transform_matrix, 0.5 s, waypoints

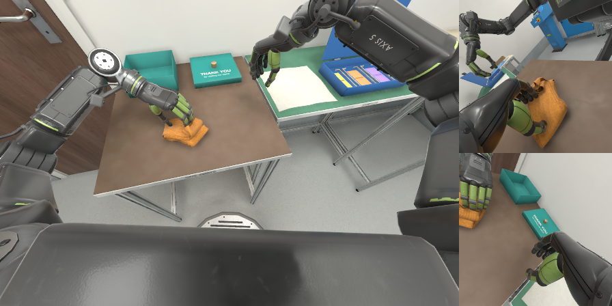R 523 -82 133, 0 1 -100, 74 68 1, 34, tips 15 22 124, 21 71 126, 4 72 125, -12 72 122, -28 74 109. L 430 185 28, -4 -24 -97, 19 95 -24, 53, tips 15 -12 124, 21 -79 125, 4 -80 125, -12 -80 122, -27 -83 110. Base. Camera 88 2 417, 51 2 -86, 3 -100 0
right matrix: -0.676 0.736 0.003 0.523 0.736 0.676 0.007 -0.082 0.004 0.007 -1.000 0.133; gripper: 0.034; thumb: 0.015 0.022 0.124; index: 0.021 0.071 0.126; middle: 0.004 0.072 0.125; ring: -0.012 0.072 0.122; little: -0.028 0.074 0.109
left matrix: -0.981 0.189 -0.038 0.430 0.193 0.952 -0.237 0.185 -0.009 -0.240 -0.971 0.028; gripper: 0.053; thumb: 0.015 -0.012 0.124; index: 0.021 -0.079 0.125; middle: 0.004 -0.080 0.125; ring: -0.012 -0.080 0.122; little: -0.027 -0.083 0.110
base: 0.000 0.000 0.000

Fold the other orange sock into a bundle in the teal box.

right matrix: -0.677 0.736 0.002 0.524 0.736 0.677 0.006 -0.082 0.003 0.006 -1.000 0.133; index: 0.021 0.072 0.126; ring: -0.012 0.071 0.122
left matrix: -0.981 0.190 -0.039 0.427 0.194 0.960 -0.200 0.179 -0.001 -0.204 -0.979 0.022; gripper: 0.085; thumb: 0.017 0.012 0.122; index: 0.021 -0.088 0.125; middle: 0.004 -0.089 0.125; ring: -0.012 -0.088 0.122; little: -0.027 -0.090 0.109
